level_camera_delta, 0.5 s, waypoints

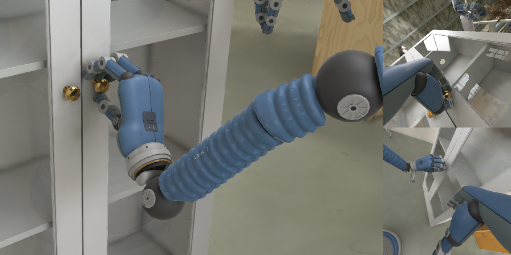R 297 437 1418, 21 98 0, -98 21 1, 154, tips 26 -17 196, 37 167 198, 7 168 200, -22 168 194. L -142 569 1253, -67 9 74, -20 94 -29, 24, tips 27 -48 198, 37 -97 199, 7 -99 199, -22 -95 194. Camera 1618, 3 46 89, 100 -7 0

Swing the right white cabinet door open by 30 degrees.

R500500500t500500500 L516498487500497500485t502476493i499511496m500506498r500500500
